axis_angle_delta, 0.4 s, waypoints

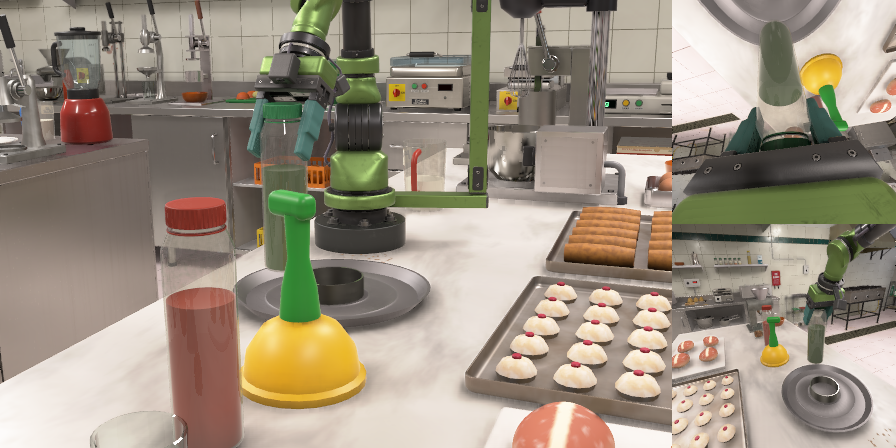R 416 -61 237, 47 -17 -87, 34 94 0, 61. Camera 1448 153 381, -96 -13 -23, -13 99 -2

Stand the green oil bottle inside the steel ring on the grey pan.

position: -8.4 4.7 -0.8; rotation: 0.29 0.96 -0.05 0.4; gripper: 5.1
